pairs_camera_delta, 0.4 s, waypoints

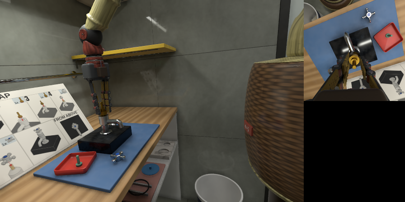R -202 30 633, 8 97 22, -60 22 -77, 28. Base. Camera 1131, -9 -97 -21

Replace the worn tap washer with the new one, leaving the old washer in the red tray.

position x=+0 y=+0 z=+0 rotation rx=+3.6 ry=+44.6 rz=+10.0 grip=-10 | base forward=+0 left=+0 turn_left=+0.0
